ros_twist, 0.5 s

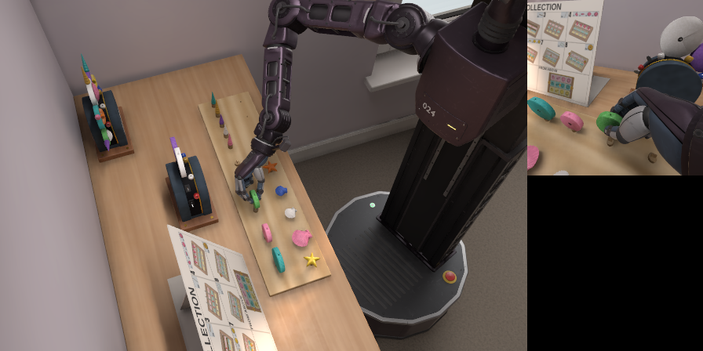R 456 -225 76, 21 58 -79, 94 -34 0, 7, tips 13 30 104, 20 50 105, 6 50 105, -8 33 50, -18 33 45. Base. Camera 863 303 1215, -34 -42 -84, -77 64 0

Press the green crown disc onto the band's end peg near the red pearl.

twist: {linear: {x: 0.020, y: 0.012, z: 0.062}, angular: {x: -0.55, y: 0.30, z: -0.01}}
gripper: {position: 0.000}
thumb: {thumb_x: 0.000, thumb_y: 0.000, thumb_z: 0.000}
index: {index_x: 0.000, index_y: 0.000, index_z: 0.000}
middle: {middle_x: 0.000, middle_y: 0.000, middle_z: 0.000}
ring: {ring_x: 0.000, ring_y: 0.001, ring_z: -0.003}
little: {little_x: -0.001, little_y: 0.002, little_z: -0.001}
cmd_vel: {linear: {x: 0.000, y: 0.000}, angular: {z: 0.000}}
